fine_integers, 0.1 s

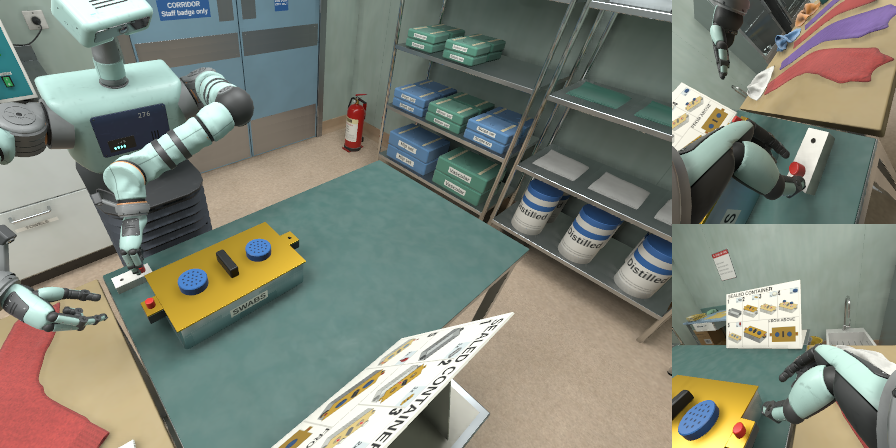R 662 -241 1002, 2 82 -58, 100 -6 -6, 20, tips 13 17 105, 13 62 105, 5 37 62. L 479 -145 889, 0 0 -100, -90 43 0, 18, tips 13 -18 105, 13 -60 106, 5 -37 63. Base. Camera 1175 -193 1517, -55 52 -65, 65 76 6
66203,-24056,100234,-17111,-15690,-8266,1982,1275,1666,10489,1251,6162,10549,518,3653,6180,47889,-14515,88925,16791,-26523,3,1754,1290,-1826,10459,1302,-6022,10555,541,-3656,6263,0,0,0

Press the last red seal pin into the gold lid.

66208,-24058,100231,-17111,-15691,-8265,2022,1317,1648,10440,1277,6136,10564,516,3646,6128,47904,-14486,88353,16792,-26520,8,1738,1277,-1853,10457,1211,-6035,10549,539,-3661,6278,4,5,0
